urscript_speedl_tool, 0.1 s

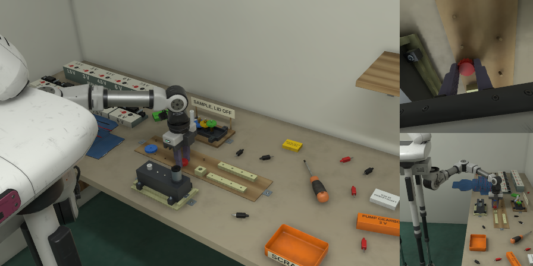R -107 864 1169, 1 100 -1, 60 0 80, 28. Camera 892, -3 55 84, 100 6 0

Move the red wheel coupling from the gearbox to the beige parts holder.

speedl(in_tool([0.000, 0.000, 0.026, 0.00, 0.00, 0.00]), a=5)
rq_move(255)
